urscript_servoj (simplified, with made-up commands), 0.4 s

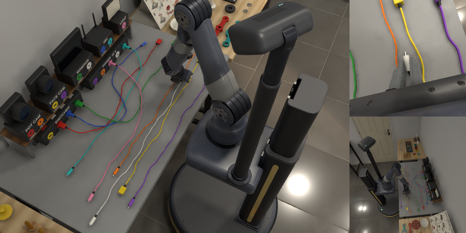R joints 17 39 119 -67 31 135, 353 -197 28, 0 -49 -87, -100 0 0, 11. Torso joints 488. Base. Camera -123 783 1320, 26 -50 -83, -88 -47 0
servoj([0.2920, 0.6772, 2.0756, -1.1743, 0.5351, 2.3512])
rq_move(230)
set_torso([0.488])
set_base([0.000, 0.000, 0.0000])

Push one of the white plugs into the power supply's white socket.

servoj([0.2834, 0.5210, 2.0453, -0.9968, 0.5434, 1.9467])
rq_move(255)
set_base([0.000, 0.000, -0.0002])
